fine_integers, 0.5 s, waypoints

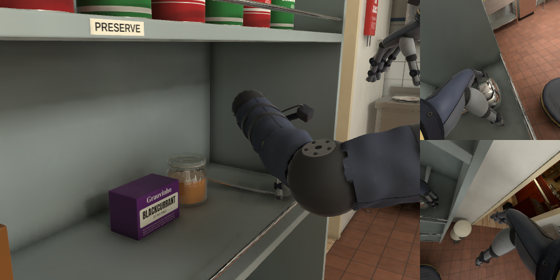R 387 -223 259, 0 0 -100, 91 -42 0, 96, tips 15 -12 123, 21 106 124, 4 106 125, -13 107 122, -28 104 102. L 552 -4 28, -20 -3 -98, -16 99 0, 96, tips 15 12 123, 21 -106 124, 4 -106 126, -12 -107 122, -28 -104 102. Camera 241 792 339, 53 -82 -24, -84 -54 0
38683,-22283,25927,-26484,-16853,-9,9600,1494,-1204,12306,2111,10565,12424,396,10633,12532,-1253,10669,12163,-2814,10436,10223,55240,-359,2782,2398,-29247,237,9600,1509,1242,12291,2128,-10615,12401,410,-10629,12576,-1247,-10690,12166,-2777,-10409,10236

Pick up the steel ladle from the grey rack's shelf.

38685,-22287,25925,-26484,-16854,-9,9600,1492,-1200,12307,2113,10562,12425,393,10631,12533,-1256,10666,12164,-2816,10434,10224,55207,-501,2292,2401,-29249,233,9600,1520,1249,12319,2119,-10630,12439,416,-10647,12574,-1241,-10687,12170,-2771,-10430,10236
